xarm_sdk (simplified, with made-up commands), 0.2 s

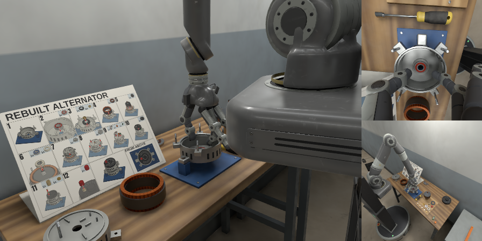R 381 -218 99, 0 1 -100, -97 26 0, 49, tips 0 -37 176, 30 121 161, 0 35 178, -30 125 157. Base. Camera 21 530 433, 47 -82 -31, -88 -48 -7
arm.set_servo_cartesian([380.8, -217.6, 98.9, 179.9, 0.6, -104.8])
arm.set_gripper_position(274)
arm.move_thumb(0.0, -37.0, 176.0)
arm.move_index(30.3, 120.6, 160.7)
arm.move_middle(0.0, 35.4, 178.3)
arm.move_ring(-30.3, 124.7, 157.0)
base.move(0.0, 0.0, 0.0)

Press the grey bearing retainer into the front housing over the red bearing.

arm.set_servo_cartesian([380.0, -225.0, 126.3, 179.9, 0.6, -103.8])
arm.set_gripper_position(289)
arm.move_thumb(0.0, -39.1, 175.9)
arm.move_index(30.3, 124.3, 157.8)
arm.move_middle(0.0, 36.7, 178.3)
arm.move_ring(-30.3, 124.8, 157.2)
